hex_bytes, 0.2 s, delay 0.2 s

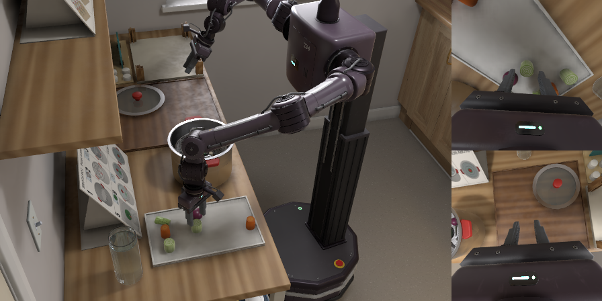R -144 1018 1716, -52 84 -11, -21 0 98, 31. L -86 1192 1086, 0 100 0, -62 0 -78, 49. Base. Camera 1263, 0 64 77, 100 -1 0

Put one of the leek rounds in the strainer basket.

800800800800800800B887FD7FD8718008008008DD800800800
